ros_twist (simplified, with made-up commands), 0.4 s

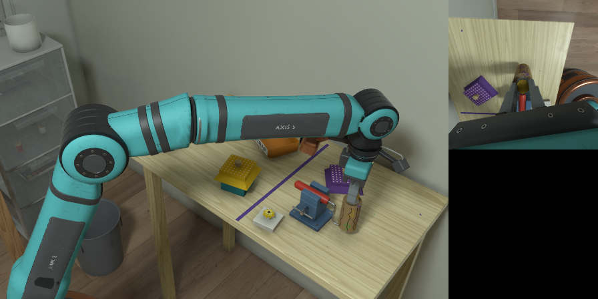R 803 -311 144, 0 0 -100, -88 -48 0, 23. Camera 120 -799 902, 43 65 -62, 83 -56 -1

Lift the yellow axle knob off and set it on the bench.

twist: {linear: {x: 0.000, y: 0.000, z: 0.002}, angular: {x: 0.00, y: -0.01, z: 0.55}}
gripper: {position: 0.014}
